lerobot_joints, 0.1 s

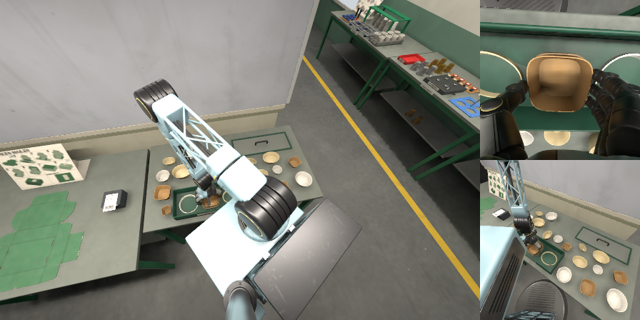R joints -5 74 0 126 -2 -21 -53, 439 36 57, 1 1 -100, 51 86 2, 112, tips 0 -70 176, 30 63 178, 0 65 178, -30 63 178. Torso joints 868. Base. Camera -8 158 1185, 40 -35 -85, -66 -75 0
{"j1.pos": -4.8, "j2.pos": 74.2, "j3.pos": 0.1, "j4.pos": 125.7, "j5.pos": -1.6, "j6.pos": -20.8, "j7.pos": -53.0, "grip.pos": 74, "thumb_x.pos": 0.0, "thumb_y.pos": -70.5, "thumb_z.pos": 176.0, "index_x.pos": 30.3, "index_y.pos": 63.2, "index_z.pos": 177.9, "middle_x.pos": 0.0, "middle_y.pos": 64.9, "middle_z.pos": 178.0, "ring_x.pos": -30.3, "ring_y.pos": 62.7, "ring_z.pos": 178.2, "t1.pos": 867.6, "forward.pos": 0.0, "left.pos": 0.0, "turn_left.pos": 0.0}

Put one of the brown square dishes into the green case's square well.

{"j1.pos": -4.8, "j2.pos": 74.2, "j3.pos": 0.1, "j4.pos": 125.7, "j5.pos": -1.7, "j6.pos": -20.8, "j7.pos": -53.0, "grip.pos": 79, "thumb_x.pos": 0.0, "thumb_y.pos": -72.9, "thumb_z.pos": 176.0, "index_x.pos": 30.3, "index_y.pos": 68.1, "index_z.pos": 177.9, "middle_x.pos": 0.0, "middle_y.pos": 69.3, "middle_z.pos": 178.0, "ring_x.pos": -30.3, "ring_y.pos": 67.7, "ring_z.pos": 178.2, "t1.pos": 867.5, "forward.pos": 0.0, "left.pos": 0.0, "turn_left.pos": 0.0}
